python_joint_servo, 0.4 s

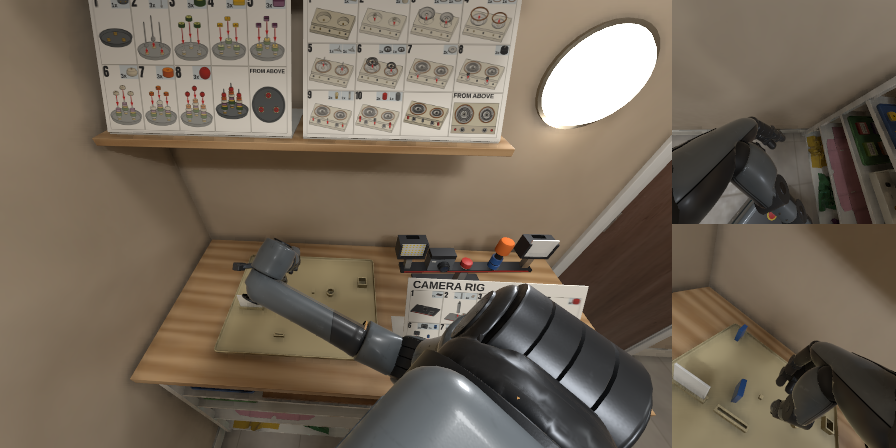R joints 9 13 -22 101 -17 -88 66, 556 -233 1048, 0 4 -100, 74 -67 -2, 19, tips 17 29 124, 25 65 124, 6 64 124, -13 40 66. L joints -28 6 9 74 61 -34 19, 245 303 725, 26 -76 -60, -49 -64 59, 96, tips 17 13 122, 29 -106 123, 6 -107 125, -18 -107 121. Torso joints 894. Base. Head -40 42. Camera 114 -54 1655, 57 -48 -67, -64 -77 0
right.servo_j([0.156, 0.228, -0.376, 1.759, -0.289, -1.536, 1.150])
right.gripper.move(0.019)
right.move_thumb(0.017, 0.029, 0.124)
right.move_index(0.025, 0.065, 0.124)
right.move_middle(0.006, 0.064, 0.124)
right.move_ring(-0.013, 0.040, 0.066)
left.servo_j([-0.483, 0.112, 0.162, 1.290, 1.066, -0.601, 0.340])
left.gripper.move(0.096)
left.move_thumb(0.017, 0.013, 0.122)
left.move_index(0.029, -0.106, 0.123)
left.move_middle(0.006, -0.107, 0.125)
left.move_ring(-0.018, -0.107, 0.121)
torso.move(0.894)
base.move(0.000, 0.000, 0.000)
head.move(-0.697, 0.732)

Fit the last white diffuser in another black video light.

right.servo_j([0.380, 0.210, -0.559, 1.436, -0.213, -1.478, 1.386])
right.move_middle(0.006, 0.065, 0.124)
left.servo_j([-0.485, 0.111, 0.161, 1.294, 1.064, -0.602, 0.342])
base.move(0.000, 0.000, -0.001)
